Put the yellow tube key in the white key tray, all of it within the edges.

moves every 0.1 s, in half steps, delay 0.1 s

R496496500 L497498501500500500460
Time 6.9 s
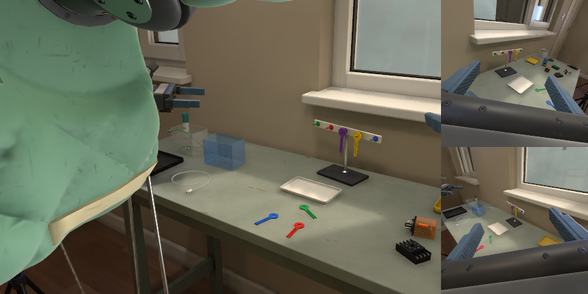C521 R597554429491507599597479510110e586483269 L480578560600507495495504400110e362619464

L512498496506500501460
L534496490514500504460
L561494483524498510460
R498498499 L582492480534498513460
L600492474544500517500
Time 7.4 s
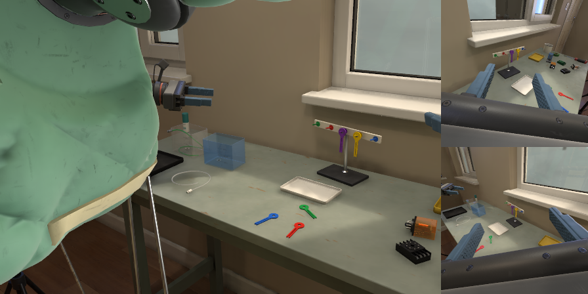C521 R597554429491507599597480510110e586483269 L490578558599513497495516401053e365619466

L613492472549502520500e558498547
L615494472552504522500e566494554
L618496471555506524500
L619498474556508527500
R496496500 L613500475556512527500
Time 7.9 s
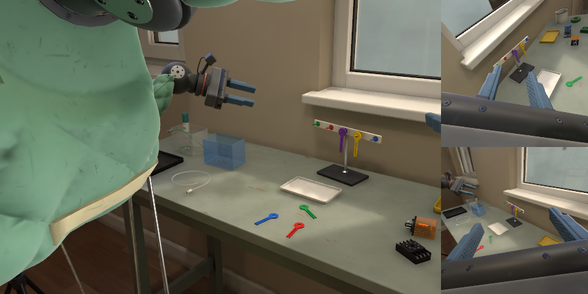C521 R597554429491507599597480510110e586483269 L520577551595531504485556419042e378618478

L613502475559514531500
L608504476558516532500
L599506480556520531500
L593508481555522533500
L585512486552524534500
